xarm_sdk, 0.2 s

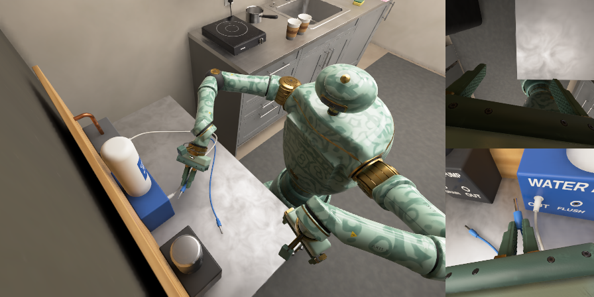R 644 -84 117, 57 43 -70, 61 -79 0, 10. L 429 267 196, -12 0 -99, 0 -100 0, 110. Base. Camera 715 324 869, -28 -53 -80, -89 45 2
right.set_servo_cartesian([644.2, -83.9, 117.3, -179.7, -45.5, 37.2])
right.set_gripper_position(81)
left.set_servo_cartesian([429.0, 267.3, 195.6, 179.9, 6.6, 0.1])
left.set_gripper_position(850)
base.move(0.0, 0.0, 0.0)

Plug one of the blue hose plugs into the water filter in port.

right.set_servo_cartesian([649.9, -138.2, 116.8, -180.0, -45.5, 29.8])
right.set_gripper_position(3)
left.set_servo_cartesian([429.0, 267.4, 195.5, 180.0, 6.7, 0.1])
base.move(0.1, 0.0, 0.0)
